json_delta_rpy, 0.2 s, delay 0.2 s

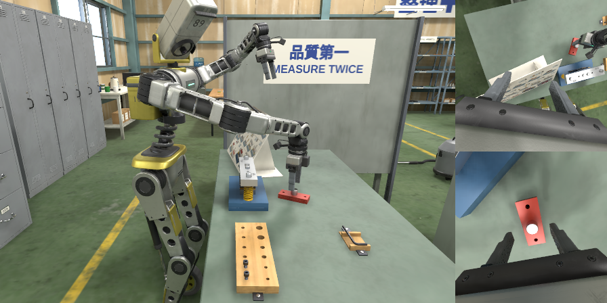R 533 -91 65, -1 0 -100, 30 95 0, 70. L 415 254 439, 28 -9 -96, -29 -96 1, 74. Base. Camera 463 -1130 509, -17 94 -30, 98 18 0

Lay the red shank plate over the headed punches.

{"right": {"position": {"x": 0.7, "y": 0.4, "z": -15.4}, "rotation": {"roll": 0.2, "pitch": -0.1, "yaw": 0.0}}}
